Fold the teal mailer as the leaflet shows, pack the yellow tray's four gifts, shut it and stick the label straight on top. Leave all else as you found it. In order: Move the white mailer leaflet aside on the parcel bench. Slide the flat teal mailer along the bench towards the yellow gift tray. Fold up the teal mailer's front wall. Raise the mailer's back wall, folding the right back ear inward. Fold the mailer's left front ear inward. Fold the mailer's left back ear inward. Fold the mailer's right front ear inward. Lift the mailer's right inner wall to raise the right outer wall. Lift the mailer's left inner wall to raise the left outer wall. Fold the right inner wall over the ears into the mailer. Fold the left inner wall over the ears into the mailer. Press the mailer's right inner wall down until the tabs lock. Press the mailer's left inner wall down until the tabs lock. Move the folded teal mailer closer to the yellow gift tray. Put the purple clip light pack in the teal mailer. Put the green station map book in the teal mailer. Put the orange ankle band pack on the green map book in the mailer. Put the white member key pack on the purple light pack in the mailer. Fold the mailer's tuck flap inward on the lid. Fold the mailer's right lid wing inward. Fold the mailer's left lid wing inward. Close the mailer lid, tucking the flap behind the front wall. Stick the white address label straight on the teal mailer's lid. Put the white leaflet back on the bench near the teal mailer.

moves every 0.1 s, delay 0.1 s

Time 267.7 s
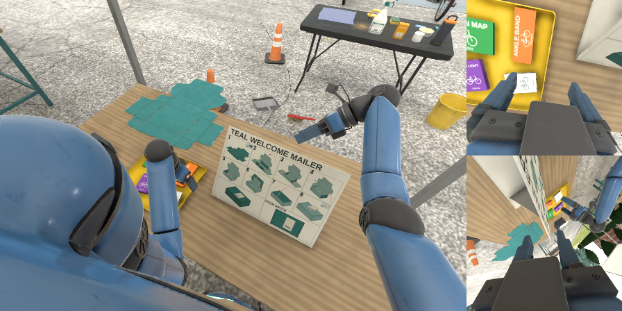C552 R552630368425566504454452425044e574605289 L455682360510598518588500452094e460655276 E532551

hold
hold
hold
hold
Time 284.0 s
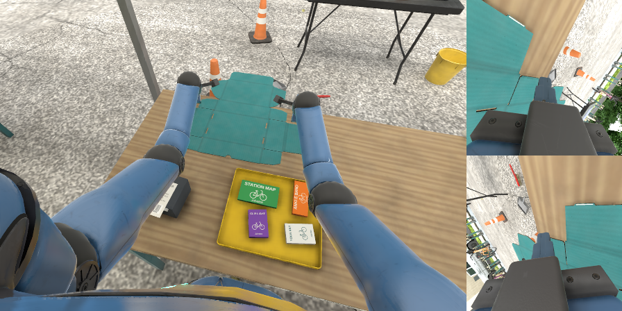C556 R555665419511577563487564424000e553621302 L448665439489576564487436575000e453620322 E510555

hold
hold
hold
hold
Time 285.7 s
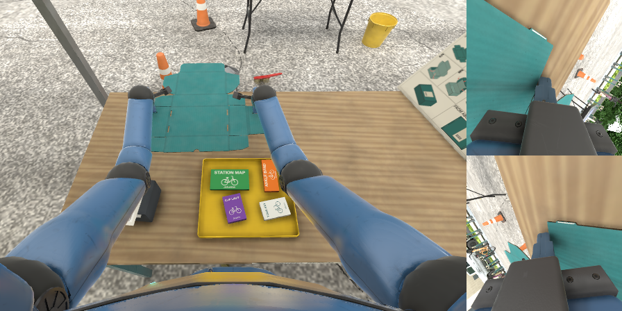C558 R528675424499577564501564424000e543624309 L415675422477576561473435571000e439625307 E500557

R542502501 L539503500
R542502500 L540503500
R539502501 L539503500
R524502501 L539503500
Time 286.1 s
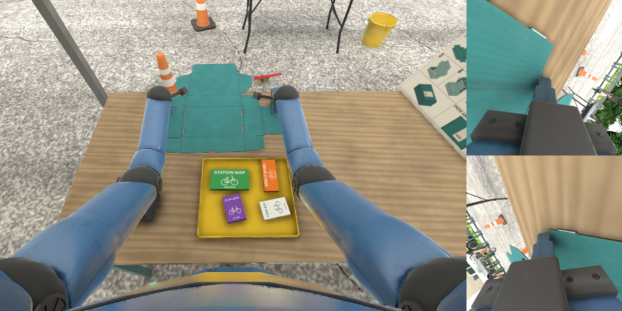C558 R546675424499577564501564423000e551627307 L430675421476576561473435571000e446627306 E500557

R508502501 L537503500
L523503501
L509503501
L504503501
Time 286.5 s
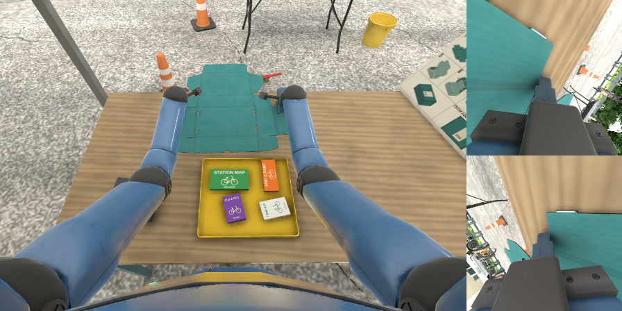C558 R550675425499577564501564423000e554627307 L441675421476576561473435571000e451627306 E500557

hold
hold
B500496500
B500488500
B500478500
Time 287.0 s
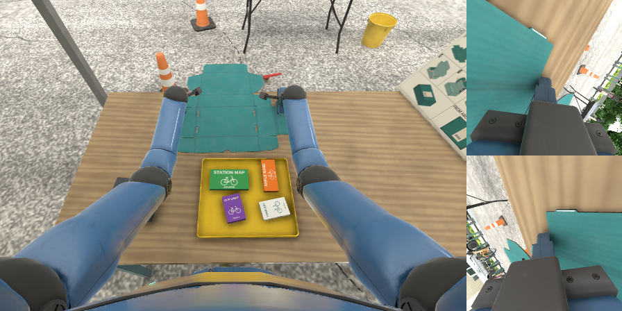C558 R550675425499577564501564423000e554627307 L442675421477576561473435571000e452627306 E500557

B500468500
B500460500
B501454501
B501449501
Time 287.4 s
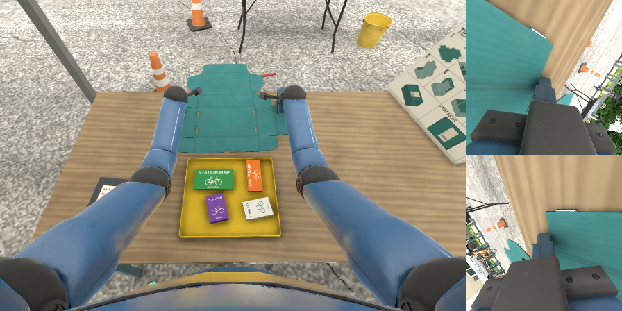C558 R550675425499577564501564423000e551627307 L441675421476576561473435571000e449627306 E500557

B500444501
B500440501
B500437501
B501435501
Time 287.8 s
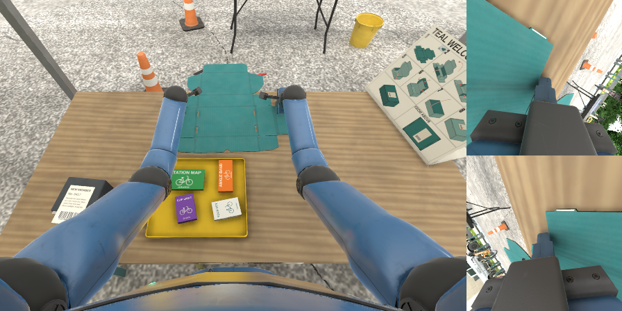C558 R550675424499577564501564423000e551627307 L442675421476576561473435571000e449627306 E500557

B501435501
B500437501
B500440501
B500444501
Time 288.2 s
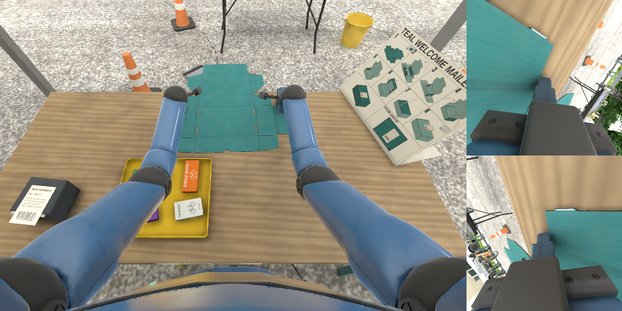C558 R549675424499577564501564423000e550627307 L441675421476576561473435571000e448627306 E500557

B500448501
B500454501
B501460500
B501468500
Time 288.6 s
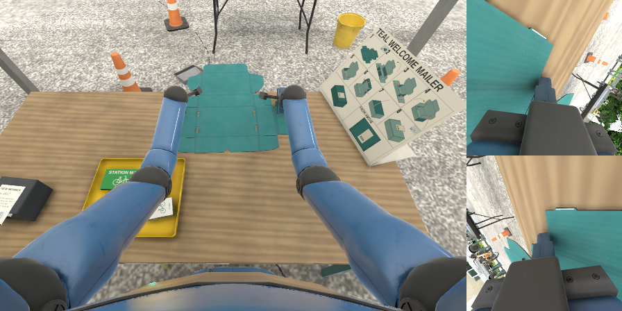C558 R549675425499577564501564423000e551627307 L441675421477576560473435571000e449627306 E500557

B500476500
B500485500
hold
hold
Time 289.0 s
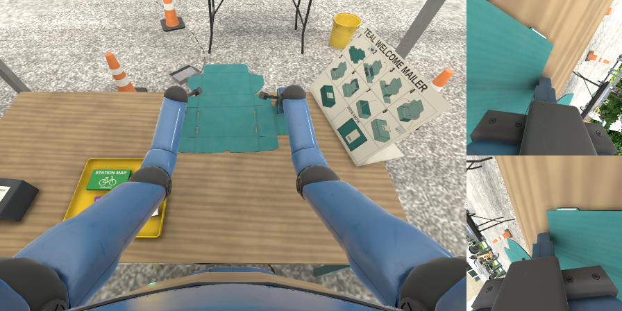C558 R549675425499577564501564423000e553627307 L441675421476576560473435571000e451627306 E500557

hold
hold
hold
R501501501 L501501501 B500500500
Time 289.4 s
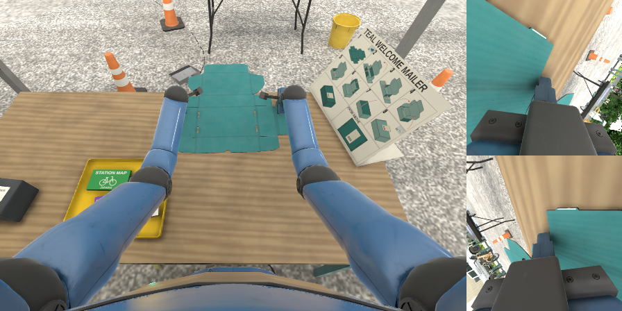C558 R550675425499577564501564423000e554627307 L442675421477576560473435571000e452627306 E500557

B499499499
R500501501 B498498500
B497497500
B496496500
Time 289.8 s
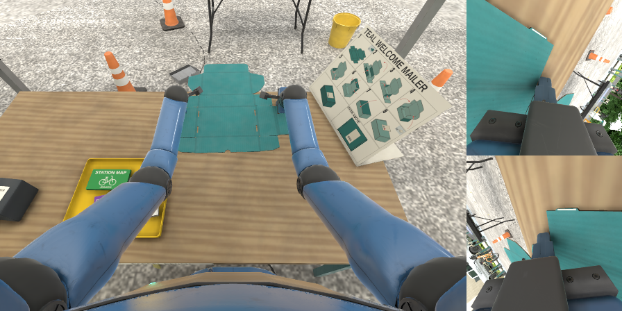C558 R550675424499577564501564423000e554627307 L442675421477576561473435571000e452627306 E500557

B495495499
B494494499
B494494500
B494493501
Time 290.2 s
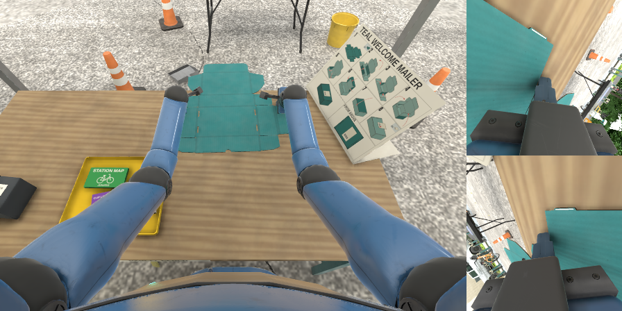C558 R550675425499577564501564423000e553627307 L442675421477576560473435571000e451627306 E500557

B494493500
L500501500 B493493500
B493493500
B493493500
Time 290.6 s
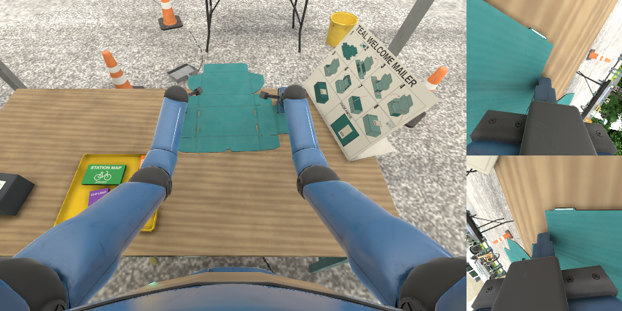C558 R550675425499576564501564424000e553627307 L442675421477576560473435571000e451627306 E500557

B493493500
B494494500
B494494500
B495495500
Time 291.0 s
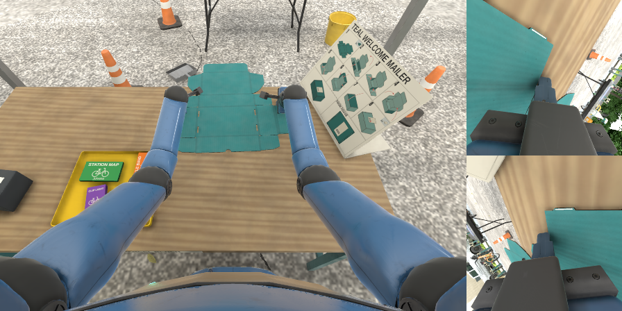C558 R550675425499576565501565424000e553627307 L442675421477576560473435571000e451627306 E500557

B496496500
B497497499
B497497500
hold
